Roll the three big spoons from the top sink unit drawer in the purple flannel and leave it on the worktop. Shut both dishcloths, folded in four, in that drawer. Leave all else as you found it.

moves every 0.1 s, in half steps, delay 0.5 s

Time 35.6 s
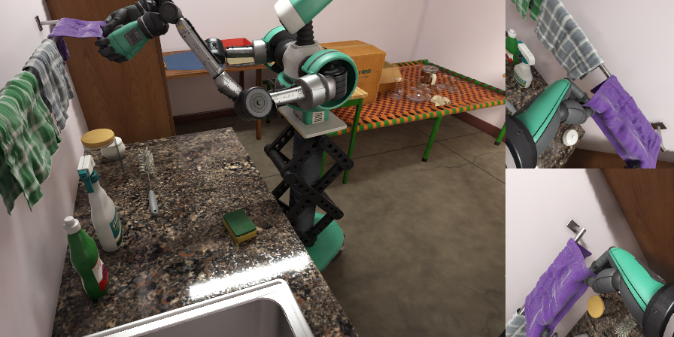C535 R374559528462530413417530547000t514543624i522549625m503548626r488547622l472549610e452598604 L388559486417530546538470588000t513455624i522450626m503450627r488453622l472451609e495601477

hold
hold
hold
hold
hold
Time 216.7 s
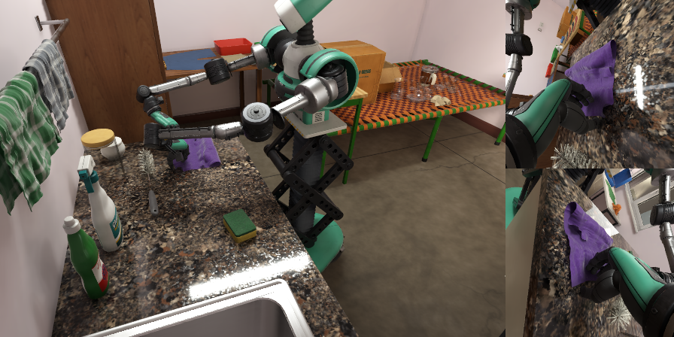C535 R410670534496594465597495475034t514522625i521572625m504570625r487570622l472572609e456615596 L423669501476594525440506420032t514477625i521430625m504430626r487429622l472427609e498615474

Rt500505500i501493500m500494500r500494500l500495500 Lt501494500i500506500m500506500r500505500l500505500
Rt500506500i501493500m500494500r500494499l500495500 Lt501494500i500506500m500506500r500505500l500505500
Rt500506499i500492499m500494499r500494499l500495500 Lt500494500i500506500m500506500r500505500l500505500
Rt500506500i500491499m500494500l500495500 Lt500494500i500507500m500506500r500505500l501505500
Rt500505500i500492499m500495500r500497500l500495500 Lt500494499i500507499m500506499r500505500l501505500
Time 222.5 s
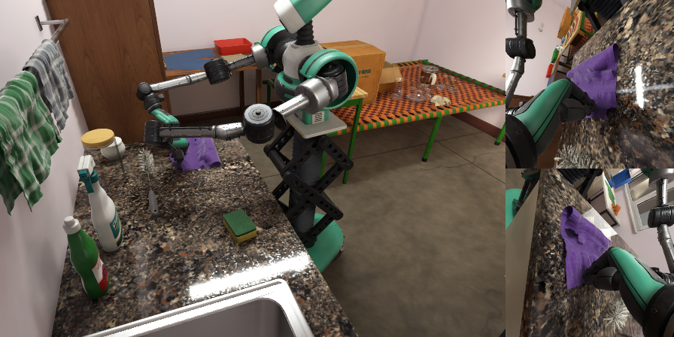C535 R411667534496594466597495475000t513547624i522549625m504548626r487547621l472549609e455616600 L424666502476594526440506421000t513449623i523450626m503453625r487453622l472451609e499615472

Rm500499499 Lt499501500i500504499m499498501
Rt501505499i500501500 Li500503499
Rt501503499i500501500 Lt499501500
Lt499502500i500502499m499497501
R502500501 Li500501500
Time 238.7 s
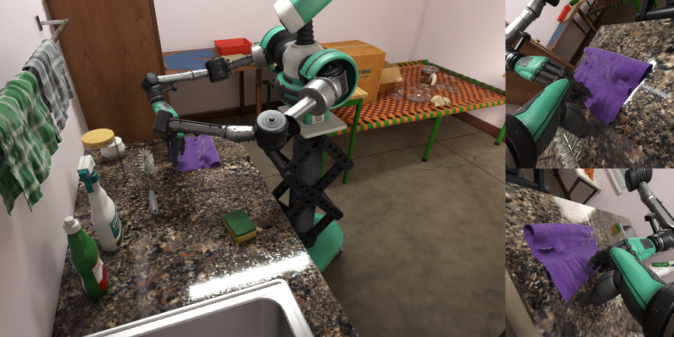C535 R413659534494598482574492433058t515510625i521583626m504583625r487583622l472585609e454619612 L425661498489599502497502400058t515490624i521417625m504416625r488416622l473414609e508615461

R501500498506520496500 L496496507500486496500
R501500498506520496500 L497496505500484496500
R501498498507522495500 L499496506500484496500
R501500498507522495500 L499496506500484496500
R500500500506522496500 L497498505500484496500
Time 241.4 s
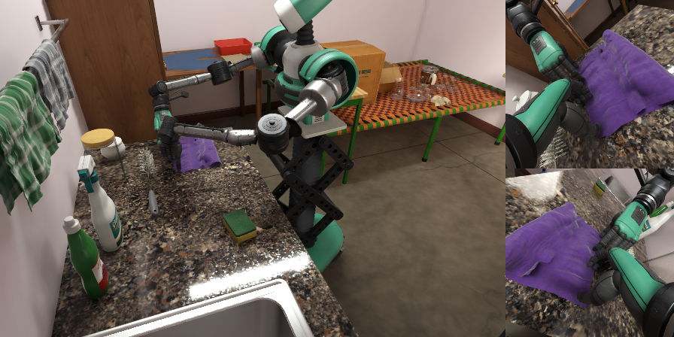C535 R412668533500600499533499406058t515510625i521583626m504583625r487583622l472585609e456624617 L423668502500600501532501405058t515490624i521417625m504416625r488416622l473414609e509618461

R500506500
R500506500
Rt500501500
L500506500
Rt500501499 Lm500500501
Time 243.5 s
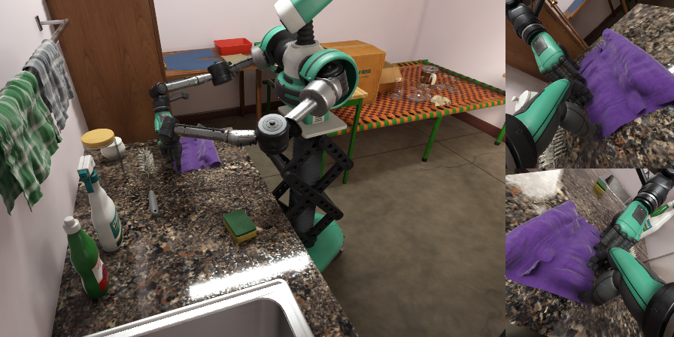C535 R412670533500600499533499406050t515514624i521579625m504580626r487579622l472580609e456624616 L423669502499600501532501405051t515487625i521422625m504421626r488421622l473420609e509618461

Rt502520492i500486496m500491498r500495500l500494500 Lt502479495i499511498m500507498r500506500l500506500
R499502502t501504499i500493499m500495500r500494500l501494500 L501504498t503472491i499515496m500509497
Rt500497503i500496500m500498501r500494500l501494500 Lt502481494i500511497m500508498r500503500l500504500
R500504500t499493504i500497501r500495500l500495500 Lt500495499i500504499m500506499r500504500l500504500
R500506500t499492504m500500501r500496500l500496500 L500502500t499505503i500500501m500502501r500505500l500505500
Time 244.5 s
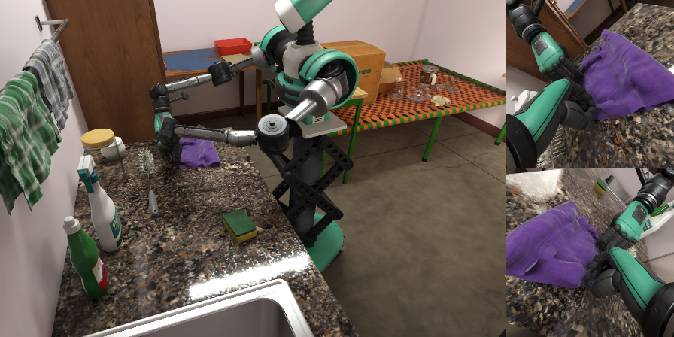C535 R412670533500600498533498406002t516543620i521559623m504562623r487561622l472563609e456625616 L423670502500600501532501405001t517456619i521442623m504438623r488437622l472436609e509619461

Rr500499500l500499500 Lm500499501l500501500
Rr500498500 L498506499t500505501r500501500
Rl500499500 Lt500504501i501498501m500500501l500502500
Rt500496501m500499501 Lr500502500
Lr500501500
hold
Rl500499500
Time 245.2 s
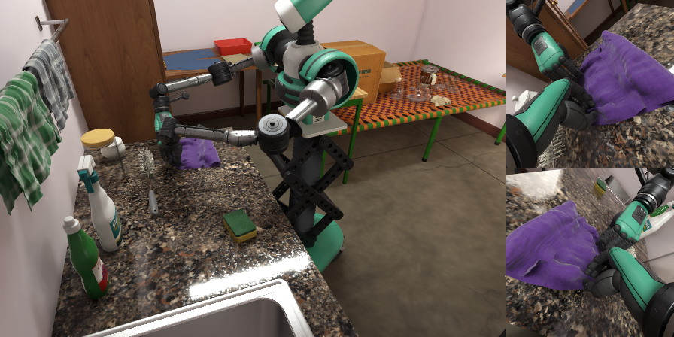C535 R413670533500600498533499406008t515537623i521559625m504562625r487557622l472559609e456625616 L423669502499600501532501405011t515466623i520441625m504439624r488443622l472441609e509619461

Rt500500501i500499500m500499500 Lt500499500i499500500
Rt501512496i500493498m500496498 L501506498t501487497i499506498m500503499
R499506502t503524489i500486495m501493497r500499500 Lt503475490i499513495m500507497
Rt505533482i499481492m501490495l501499500 L498504499t504467484i499518493m500510496r500501500
Rt504528485 Lm500510496r500502500l500501500
Rm500493497r500499500 Li500517493m500506498l500502500
Ri500482492m500493497r500499500l500499500 Lt504474486i500519492m500506498r500502500l500503500
Rt505527484i500480492m500492497r500498500l500498500 Lt504474486r500502500
R500504500 Lt503474486m501507498r500503500l501502500
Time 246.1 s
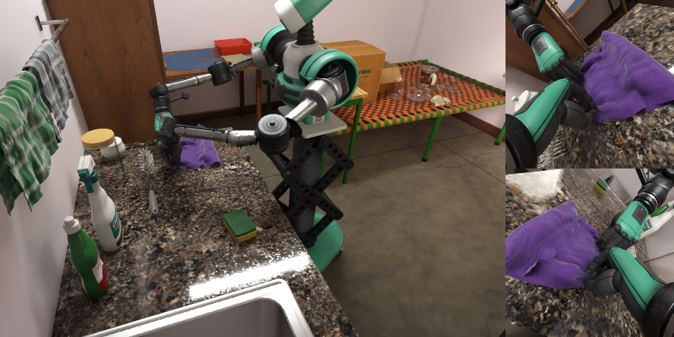C535 R412670533500600498533499406000t516542622i521556624m504558624r487555622l472557609e456625617 L423669502499600501532501405001t516459622i520445624m504441624r488444622l472443609e509619461

Rt504527485m501492497 Lt503473485i497520492l501502500
Rm501492497r500499500l500499500 Li497521491
Ri497480491r500499500 Lt504472485m500507497r500502500l500502500
Rt504528484m500491496l500499500 L501504498t505472484i500522490
R502498501r500499500 L503498499
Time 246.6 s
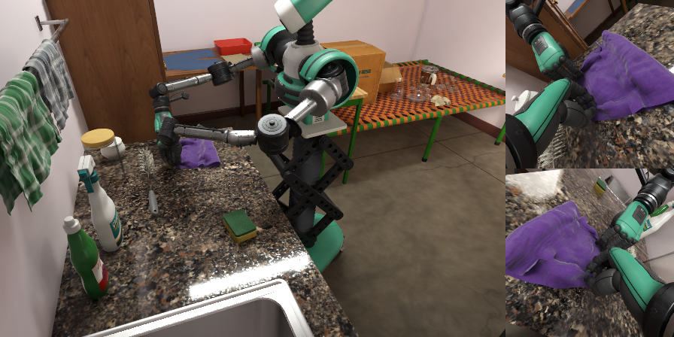C535 R412670533500600498533498406000t516545621i522557624m504556623r487554622l473556609e456625617 L423669502500600501532501405000t517456621i523444625m504447623r488447622l472445609e509619461

R504488502t504526485i493484493m501490496r500498500l500498500 L506490501t504471484i498523490m501508496l500501500
R505480503 L506482501
R505478503i492484493 L506478501r500501500l500501500
R505478503i494482491 L506480501m500508496l500501500
R506478501i495481491m501489495 L507480504t504470483i498524489l500501500
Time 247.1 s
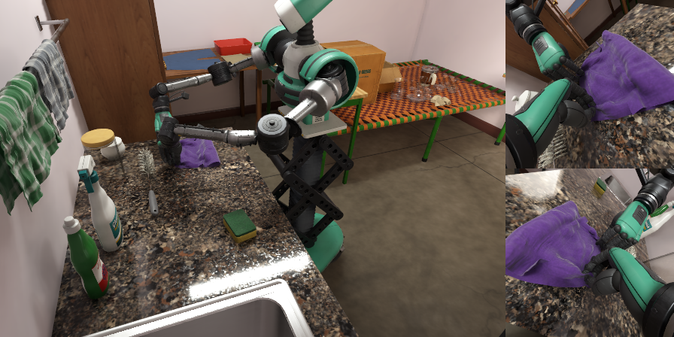C535 R412670533500600498533498406000t516547621i527553624m504555624r487552622l473554609e456625617 L423669502499600501532501405000t516456621i521443625m504448624r488450622l472448609e509618461

R506480501 L508480502r500501500l500501500
R506482501 L506482501
R504488502 L504488502m501509496l500501500
R501494503
Li498525489
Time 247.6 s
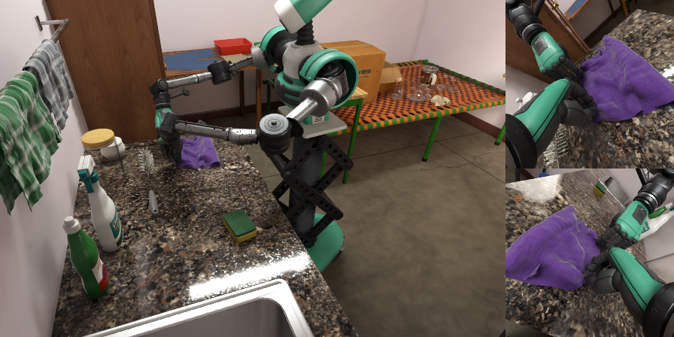C535 R414666533500600499533499406000t514550620i524555625m504556625r487550622l472552609e456624618 L424665502499600501532501405000t517455622i521443626m504449624r488451622l472449609e510617459

Lr500501500
R502498501 L502498501t504469482
R512486504499500502500 L511486501499500502500
R521472508500502504500 L521472504497500505500
R526464511499502506500 L526464506498500508500
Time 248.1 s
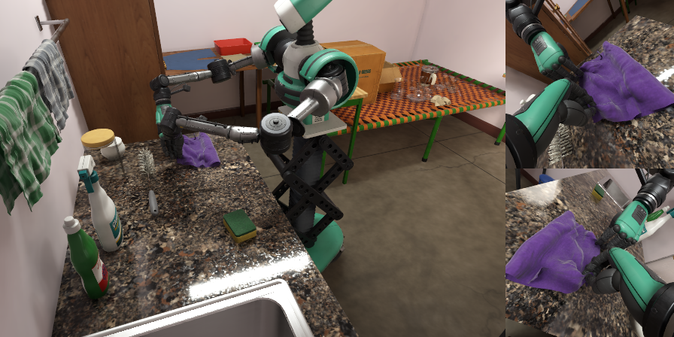C535 R415662534500600499533499406000t515550620i524555625m504556625r487550622l472552609e456623619 L426662503500600501532501405000t516455622i521443626m503449624r488452622l472450609e511616458

R529464513498500508500 L529462508498500508500
R531468513496500507500 L532468507496498507500
R533474514496500507500 L534474508496498509500
R535478515498500508500 L538478510497500510500e536488473
R538480517497500510500 L541482512497500510500e538488474
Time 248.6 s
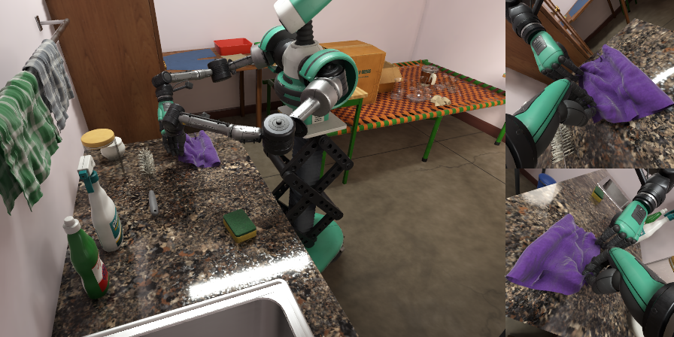C535 R417658535498600499532499405000t515550620i524555625m504556625r487550622l472552609e456622622 L428658503497600500532501405000t516456622i521444626m503450624r488453622l472451609e513615456

R541482516496500512500 L543484513497500510500e537490476
R540486518495500511500 L543486513496500509500i498525489
R542494519496500509500e514496543 L544494511495500511500
R542502519497500510500 L544500511496500512500m502509495
R544506520496500512500 L544506511496500512500t504468481m502510495
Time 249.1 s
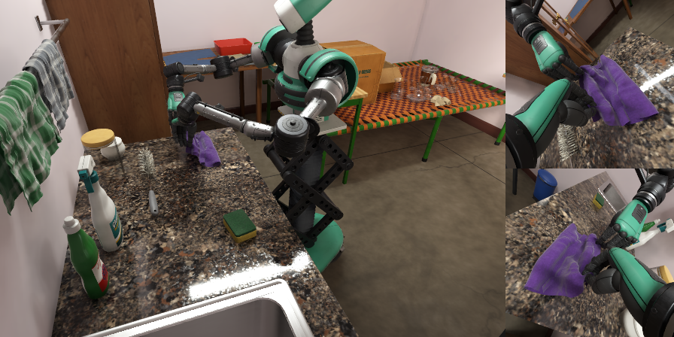C535 R425651538491599496532499405000t515550620i524555625m504556625r487550622l472552609e458622632 L436651505489599497533501405000t516456622i521444626m503449624r488453622l472451609e521613449

R543508517496500512500 L544508511496500512500
R540514518496500512500m500487495 L544516511495500511500
R538520517496500512500 L539522511495500511500
R537526516496500512500i496479490r500499500 L538526510496500512500
R535526515496500512500t506524486l500499500 L536524509496500512500
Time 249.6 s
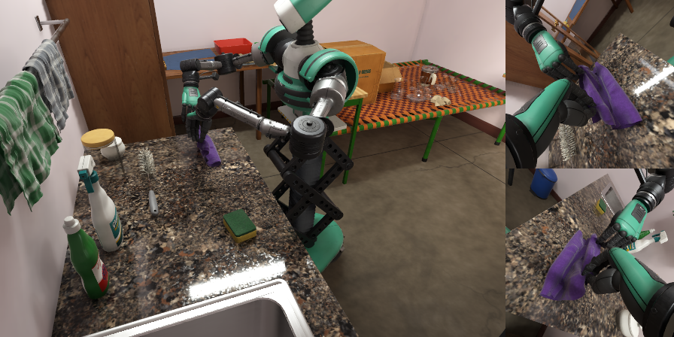C535 R435648542481598493532499405000t514550620i524555625m504557625r487550622l472552609e461622643 L446648509479598494532501405000t516456623i521444627m503449625r488453622l472451609e532611443

R522516509 L524518505
R509506504499500502500i498478490 L510508503
hold
hold
Rm503486493
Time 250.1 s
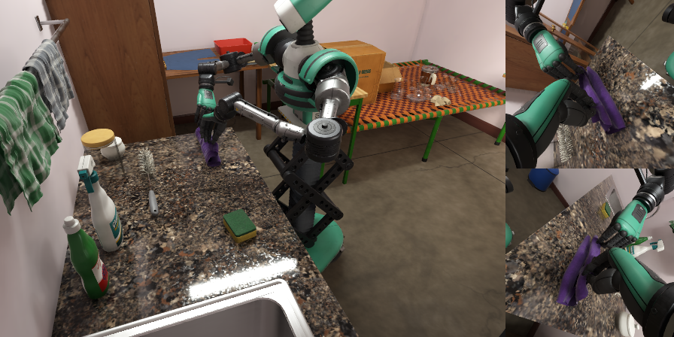C535 R446653546469594489532499405000t512551620i522556625m502557626r487550622l472552609e467623652 L458653512468594491532501405000t516456623i520444627m504448625r488453622l472451609e542612440

Rt507524485
hold
hold
hold
hold
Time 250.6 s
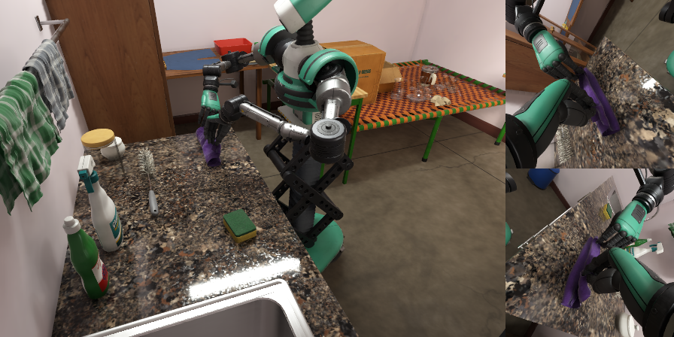C535 R448654546467594488533499406000t512551620i523555626m502558627r487549622l472551609e469623655 L460654513466594490532501405000t516456623i520444627m504448625r488453622l472451609e545612439

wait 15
R504510504497500510500 L507510499496498509500
R513518509494500517500 L515518501491498518500
R518522513492500521500 L521522502491498522500
R518522513493500523500 L523522503491500522500
R516524513493502523500 L520524501492500521500
R512526511494502521500 L516526499492498521500
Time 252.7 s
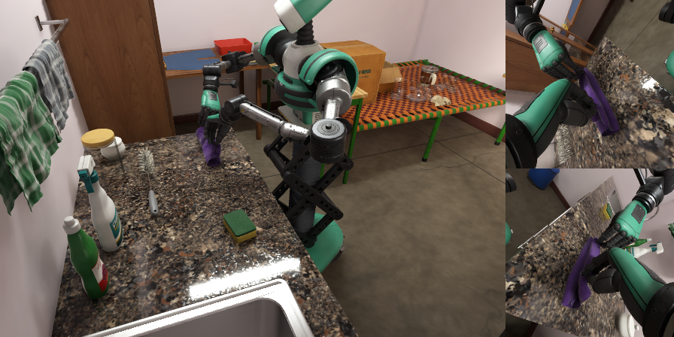C535 R449654547467594488533499405000t513551620i523555626m504558627r487549622l472551609e469623655 L460654513466594490532501405000t516456623i520444627m504448625r488453622l472451609e545612439

R511528510494500521500 L514528498491498522500i499525488
R509530509494500521500 L513530497491500522500
R508530511493502523500 L513530497491500522500
R509528509494502521500m500484492 L513528497490498520500
R505518507495500513500 L509518496494498513500
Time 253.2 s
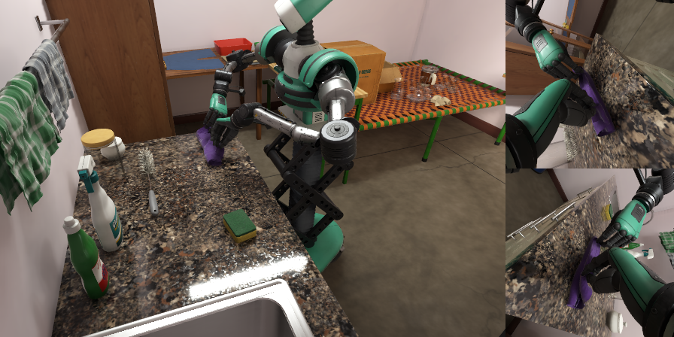C535 R452659548450585482533499406000t513551620i523555626m504559627r487549622l472551609e475624662 L464659514450585484532501405000t516456623i520444627m503447626r488453622l472451609e552613438

hold
hold
hold
R495506502502502501500 L497508496
R496510500r500499500 L496512498
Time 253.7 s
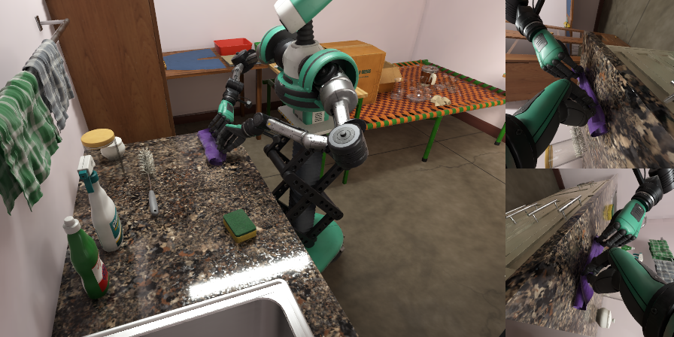C535 R455665550435572477533499406000t513552620i523556626m504559627r487549622l472551609e482626667 L467665515434572479532501405000t516456622i520444627m503447626r488453622l472451609e559616439

R498512499502502501500 L496514498
R499510497 L496512500498498499500
R498506499502502501500
hold
R497502501
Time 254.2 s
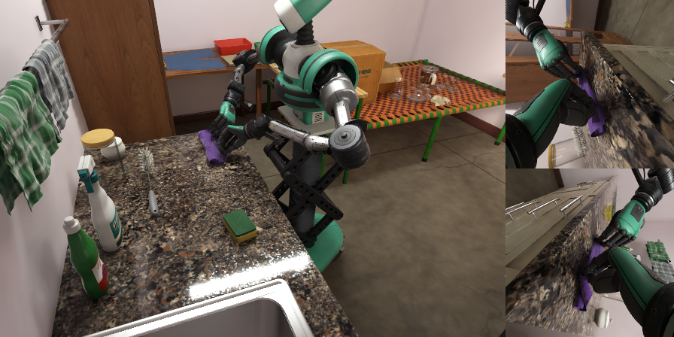C535 R455666550434571476533499406000t512552619i523556626m502559627r487549622l472551609e483627667 L467666515433571478532501405000t516456622i520444627m503447626r488453622l472451609e560617439

hold
Rt508522487m503485493r500501500 Lt504468482
Rt506512493i497486494m502491495r500505500l499504500 Lt503479489i499517492m501505496r499495500l499496501
Rt504491502i498501498m502501497r500514501l499513501 Lt500500498i500501497m501493498r500490500l499490501
Rt503476505i499511500m501508498r500516500l499516500 Lt500516502i501490499m500485500r499478502l500484500
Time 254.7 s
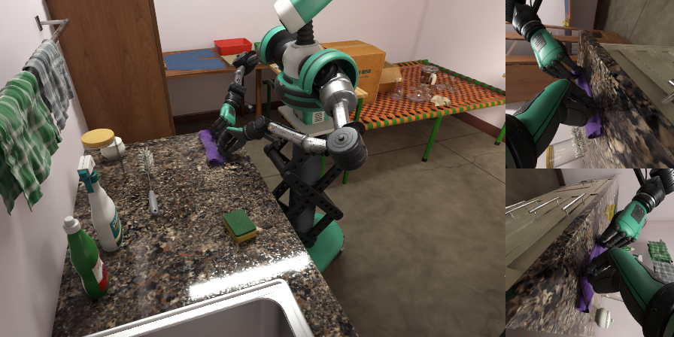C535 R455668549433570477533500405000t512552619i523555626m502558627r487548622l472551609e483628666 L467668515433571477532500405000t516456622i520444627m504448626r488453622l472451609e559618440

Rt504473506i499513500m501509499r500512500l500511500 Lt500520502i502489499m500486500r500484501l501483499
Rt504476504i499512500m501508500r500508499l501506499 Lt500519503i501488500m500489501r500490499
Rt501491501i499505500m500503500l501505499 Lt500508501i500495500m500497500r501497498
Rt500499500i500501500r500503500 Lt500501500i500499500
Rt499502500 Lr500499500
Ri500499500l500501500
